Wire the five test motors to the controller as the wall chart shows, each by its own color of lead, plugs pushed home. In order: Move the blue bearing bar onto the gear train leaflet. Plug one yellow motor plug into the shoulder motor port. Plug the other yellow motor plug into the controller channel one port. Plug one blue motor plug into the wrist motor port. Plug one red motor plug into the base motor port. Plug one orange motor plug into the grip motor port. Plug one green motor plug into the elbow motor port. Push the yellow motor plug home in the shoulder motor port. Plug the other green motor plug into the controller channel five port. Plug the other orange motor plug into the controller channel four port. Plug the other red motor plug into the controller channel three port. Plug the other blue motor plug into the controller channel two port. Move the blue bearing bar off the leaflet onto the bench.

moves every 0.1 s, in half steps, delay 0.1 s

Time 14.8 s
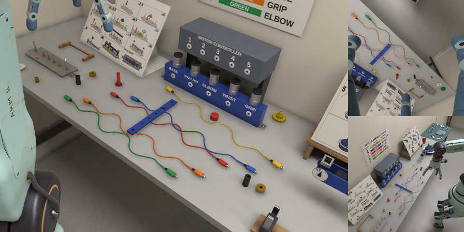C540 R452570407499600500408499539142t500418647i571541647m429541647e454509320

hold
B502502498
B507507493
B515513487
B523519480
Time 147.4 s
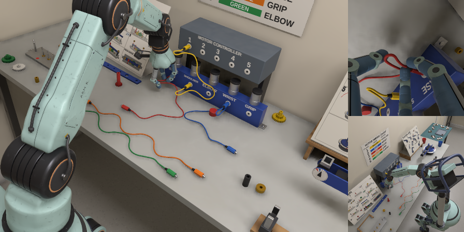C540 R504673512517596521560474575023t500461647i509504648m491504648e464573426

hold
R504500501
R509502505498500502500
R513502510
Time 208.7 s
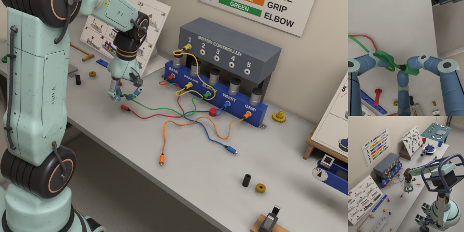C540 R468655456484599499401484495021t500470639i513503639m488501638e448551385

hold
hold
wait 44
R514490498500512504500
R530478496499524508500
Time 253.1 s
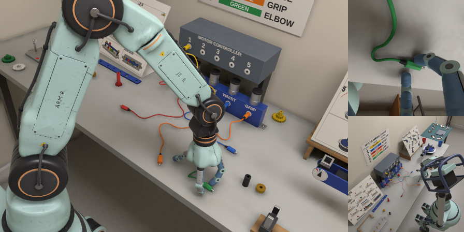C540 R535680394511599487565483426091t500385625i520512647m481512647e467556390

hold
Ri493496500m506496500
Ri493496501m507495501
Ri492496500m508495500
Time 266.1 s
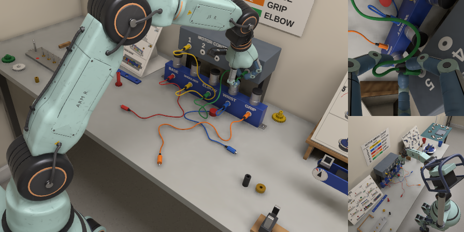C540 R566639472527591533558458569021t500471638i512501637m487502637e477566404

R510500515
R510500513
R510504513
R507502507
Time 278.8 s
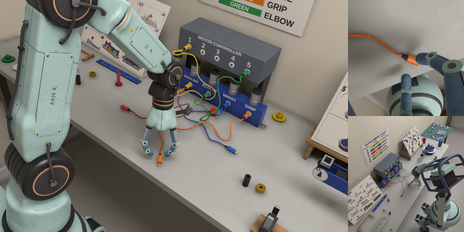C540 R502676420499599484498484401097t500383623i523513647m477513647e453553390

R500524504
R500514502
hold
Rt500499499
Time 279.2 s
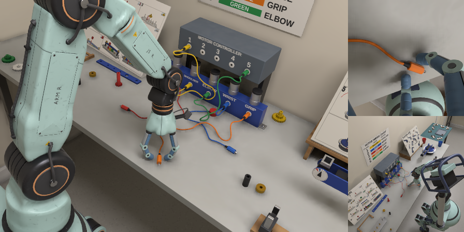C540 R502680420499599484499484401097t500383623i523513647m477513647e456554393

R500500500
Ri494496500m506496500
Rt500501500i493496501m507496501
Rt500501501i493496501m507496501
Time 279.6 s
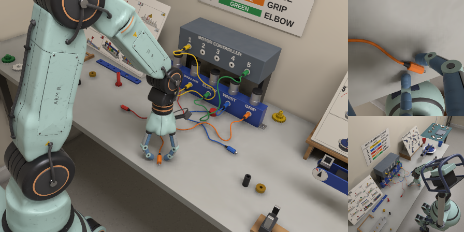C540 R502680420500599484499484401093t500383622i520511647m480512647e456554393

Rt500500499i492496500m508496500
Rt500497497i491495499m509495499
hold
Ri490495497m509495497
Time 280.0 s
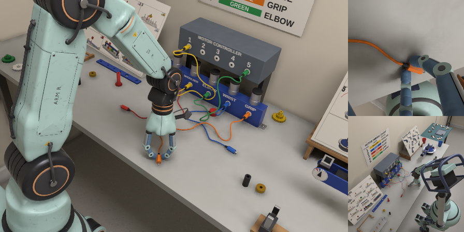C540 R502680420500599484499484401081t500384624i513507648m487507648e456554393

Ri487494495m512494496
Ri485495493m514495494
Ri482496491m517496493
Ri481497491m519498491
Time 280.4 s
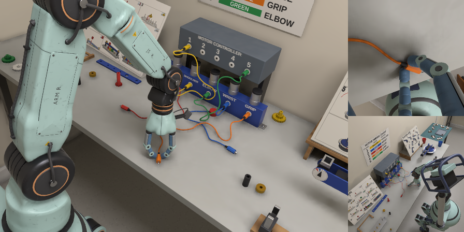C540 R502680420500599484499484401080t500382622i512504648m487504649e456554392

Ri480499490m521500490
hold
R500500500t500517515i490497490m510497489
R500484504t500545525i488495485m513495484
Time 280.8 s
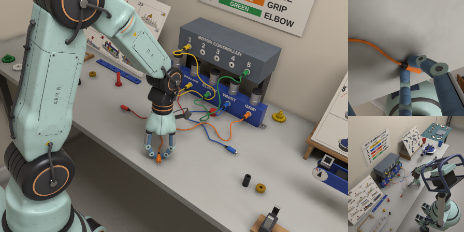C540 R502680420500599484499484401080t500383622i512505648m487505648e456554392

R501464508t500544521
R499448510t500532509m513497489
R499438512t500525502
R501436512t500521500
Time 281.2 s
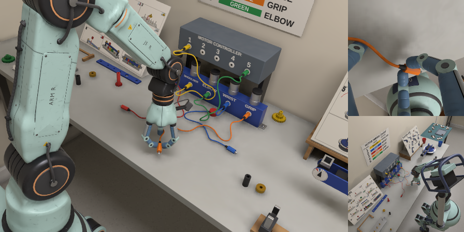C540 R502671422500599484499484401047t500431646i513501640m488501640e452552389

R501438512t500518500m512499493
R501448510t500512500
R499460508t500512495
R501472506t500512491
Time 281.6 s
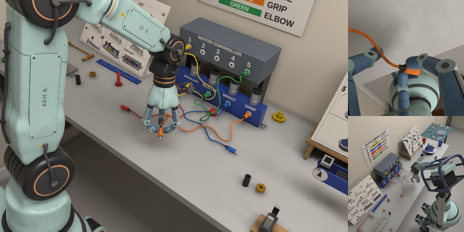C540 R502658425500599484499484401032t500454647i512501640m487501639e447550385

R500482504t500512488
Rt500512491m512500494
R500498500
hold
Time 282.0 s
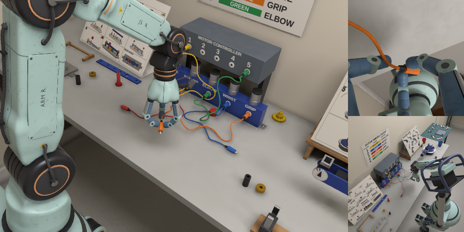C540 R502655425499599484499484401022t500469634i512501640m487501639e446550384

Rt500503499
Rt500502502
Rt500499506
Rt500499504
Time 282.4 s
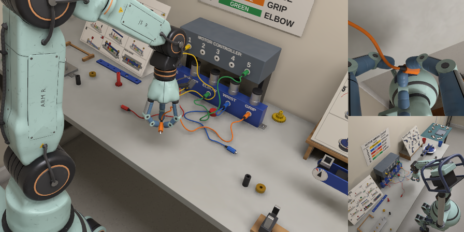C540 R502655425499599484499484401020t500472637i512501640m487501639e446550384

hold
hold
Rt500500501
Rt500499502
hold
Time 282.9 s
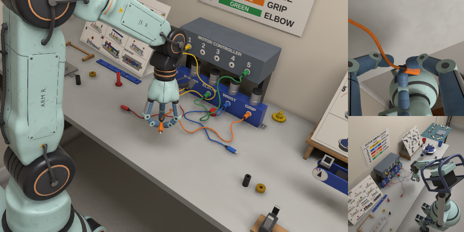C540 R502655425499599484499484401021t500470639i512501640m487501639e446550384

hold
hold
R510492501496490499500
R522484501492478499500
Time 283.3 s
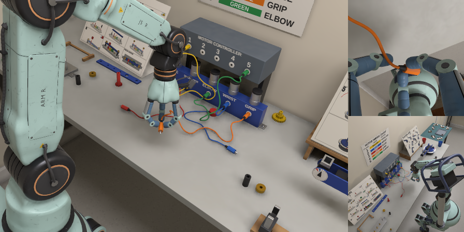C540 R503655425500599484500484401021t500469641i512501640m487501639e446550384

R536476502490464499500
R544470501486454498500
R548466500485448496500
R550466500485446494500
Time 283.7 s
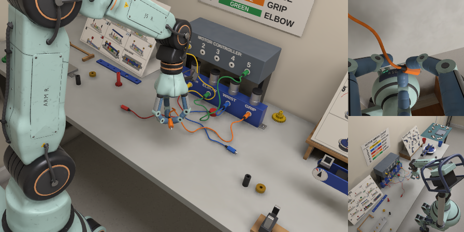C540 R510650425505597477523477406022t500469641i512501640m487501639e448551386

R552466500485446492500
R552466500485446492500
R550466498487446490500
R548466500489446489500
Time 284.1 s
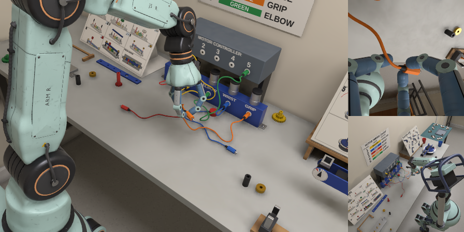C540 R522642425521594472557466426022t500469641i512501640m487501639e449551386

R545468507491446489500
R542470517495446491500
R536474530497444492500
R529480541497444494500
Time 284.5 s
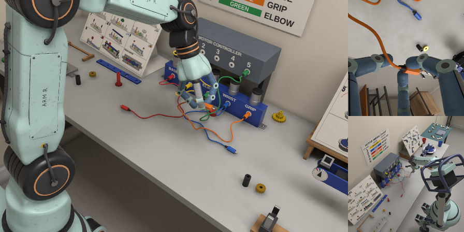C540 R532635427538590479579457457022t500469641i512501640m487501639e447550384

R526484551500444498500
R525486555500444500500
R523486558500444500500
R523484558500444500500
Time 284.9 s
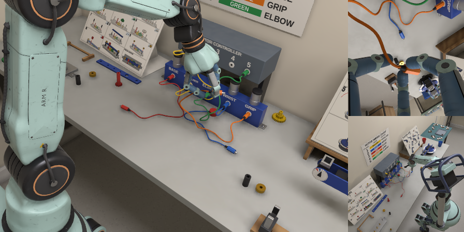C540 R539631438545589496589455494022t500469641i512501640m487501639e447550385

R525484557500444500500
R527486555500444500500
R525486557500442500500
R525484557502442500500
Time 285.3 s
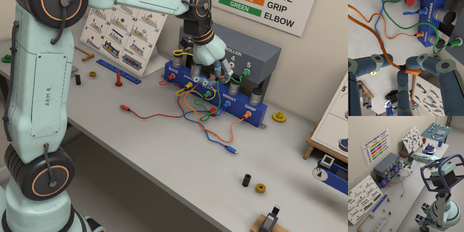C540 R544628451543589515584455531022t500469641i512501640m487501639e451552388

R525486555502444500500
R525486553500448500500
R521488542500458500500
R514492531500470500500
